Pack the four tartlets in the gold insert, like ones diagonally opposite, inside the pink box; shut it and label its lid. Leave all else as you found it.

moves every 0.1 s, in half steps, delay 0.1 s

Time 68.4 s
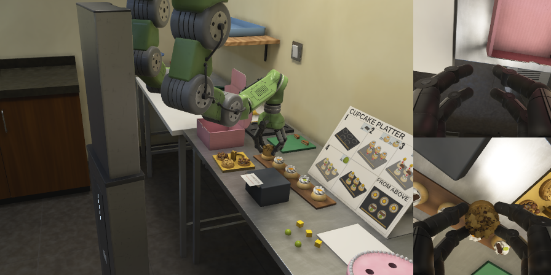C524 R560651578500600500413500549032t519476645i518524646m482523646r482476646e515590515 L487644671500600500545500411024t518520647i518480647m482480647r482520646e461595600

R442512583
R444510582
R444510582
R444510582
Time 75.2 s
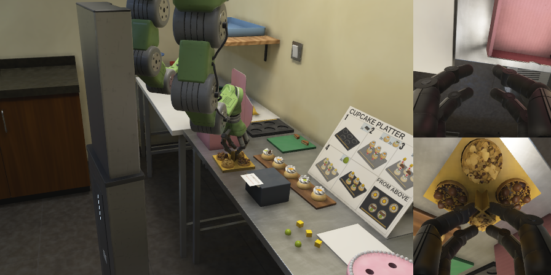C524 R534666603512597523412500548008t519488647i518513647m482511647r482488646e505598515 L486644671500600500545500411024t518520647i518480647m482480647r482520646e461594600

Rt500499499m500495500r500505500
Ri500500499m500495500r500505500
Rm500496500r500505500
Rt500505498i500492497m500494497r500505497
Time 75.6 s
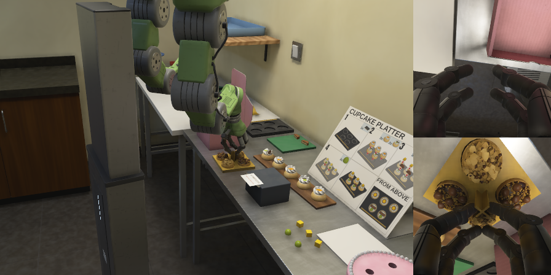C524 R534666603512597523412500548010t518487646i518513647m482506647r482493647e505598515 L486644671500600500545500411024t518520647i518480647m482480647r482520646e461594600

Rt500512495i500482492m500485491r500515491
Rt500513495i500480491m500482490r500517490
Rr500516492
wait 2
R499484498
R499468498
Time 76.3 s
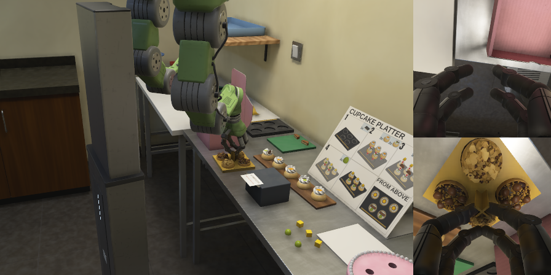C524 R534665603512597523412500548005t519490646i518511646m482505646r482494645e505598515 L487644671500600500545500411024t518520647i518480647m482480647r482520646e461594600

R499450498
R498440496
R501432497t500514493i500478489m500480489r500520489
R504436495500498500500t500517492i500475487m500477486r500523487
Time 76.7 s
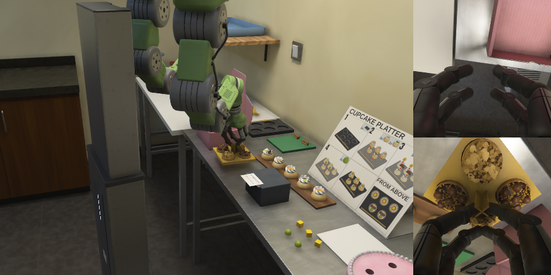C524 R534654603512596523412500548005t519490646i518511646m482505645r482494645e505595514 L486644671500600500545500411024t518520647i518480647m482480647r482520646e461594600

R521440493500492500500t500519490i500471484m500473483r500526484
R538442491500484500500t500522488i500468481m500470480r500529481
R555446489498476501500t500524486i500465478m500468477r500532478
R559454487499474498500t500525485i500464476m500466475r500534476
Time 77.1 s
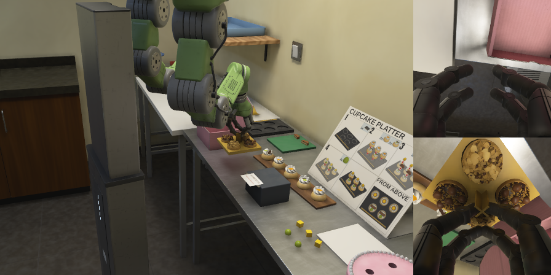C524 R541642602510596525408500538003t519491645i518510646m482504645r482494645e508592515 L486644671500600500545500411024t518520647i518480647m482480647r482520646e461594600

R542472489499482498500
R515488494500494500500t500524486
hold
hold
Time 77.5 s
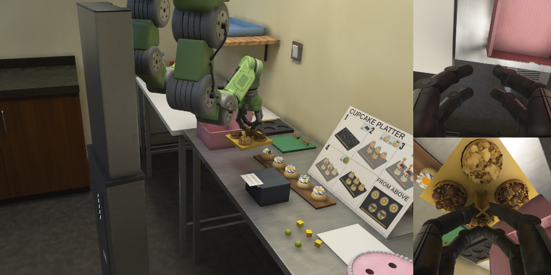C524 R546639601508596525405500531003t519491645i518510646m482504645r482495645e510591516 L487644671500600500545500411024t518520647i518480647m482480647r482520646e461594600

hold
hold
B499502500
B498507499
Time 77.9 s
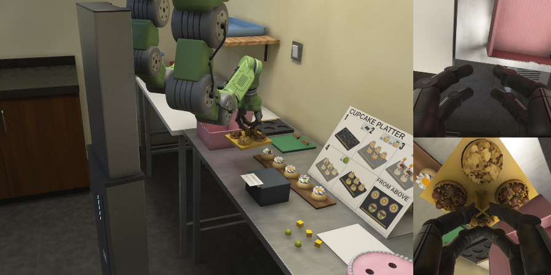C524 R546639601508596525405500531003t519491645i518510646m482504645r482495645e509591516 L486644671500600500545500411024t518520647i518480647m482480647r482520646e461594600

B496514497
B493523495
B490531494
B488538493
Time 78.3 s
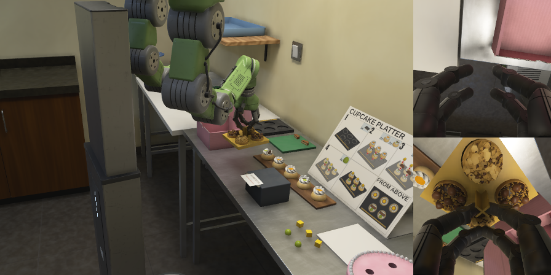C524 R541639605508596525405499533003t519491645i518510646m482504645r482495645e503591522 L483643677500600500544500410024t518520647i518480647m482480647r482520646e456594606

B486544492
B485550491
B483554490
B482558489
